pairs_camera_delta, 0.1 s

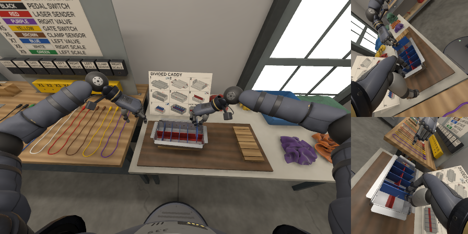R 112 37 609, -7 69 72, -97 -21 11, 0, tips 15 40 124, 24 51 126, 7 53 124, -10 43 56, -22 42 51. L -187 19 562, 0 68 74, -100 -6 4, 47, tips 15 -4 124, 15 -89 125, 7 -44 75, -10 -40 66, -21 -39 60. Base. Camera 1392, 0 -68 -74

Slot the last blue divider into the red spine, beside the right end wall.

R: position x=+0 y=+15 z=+16 rotation rx=-0.2 ry=+0.1 rz=+0.1 grip=+1 thumb thumb_x=+1 thumb_y=+12 thumb_z=-5 index index_x=-2 index_y=-7 index_z=-3 middle middle_x=-1 middle_y=-4 middle_z=-2 ring ring_x=+0 ring_y=+0 ring_z=+0 little little_x=+0 little_y=+0 little_z=+0 | L: position x=+0 y=+0 z=+0 grip=+1 thumb thumb_x=+0 thumb_y=+0 thumb_z=+0 index index_x=+0 index_y=+0 index_z=+0 middle middle_x=+0 middle_y=+0 middle_z=+0 ring ring_x=+0 ring_y=+0 ring_z=+0 little little_x=+0 little_y=+0 little_z=+0 | base forward=+0 left=+0 turn_left=+0.0
